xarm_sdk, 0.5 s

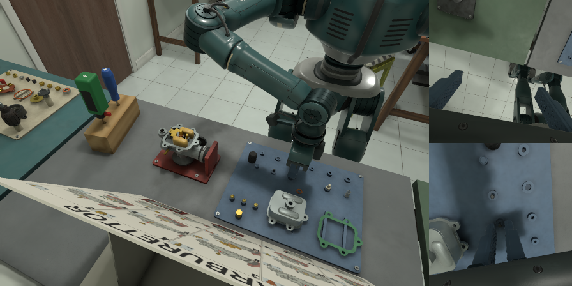R 414 -71 33, 0 -1 -100, -100 2 0, 14. L 331 366 307, 0 0 -100, 0 -100 0, 110. Base. Camera 861 -113 563, -63 -25 -73, -37 93 0
right.set_servo_cartesian([414.0, -71.2, 33.4, 179.9, -0.3, -91.0])
right.set_gripper_position(111)
left.set_servo_cartesian([331.2, 366.0, 307.4, 180.0, 0.0, 0.1])
left.set_gripper_position(850)
base.move(0.0, 0.0, 0.0)

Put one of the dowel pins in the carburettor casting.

right.set_servo_cartesian([415.4, -71.4, 18.8, 180.0, -0.3, -90.9])
left.set_servo_cartesian([331.1, 366.1, 307.4, 180.0, 0.0, 0.1])
